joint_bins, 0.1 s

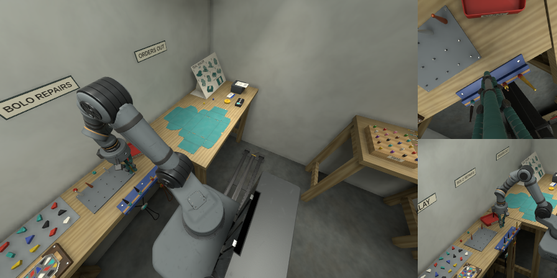R joints 19 -27 22 121 -12 43 -13, 509 -12 934, -2 -1 -100, 18 -98 0, 10. Torso joints 767. Base. Camera -21 101 1598, 33 -57 -75, -86 -50 0

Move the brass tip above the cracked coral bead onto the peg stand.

125 131 139 114 127 132 127 0 128 128 128 128
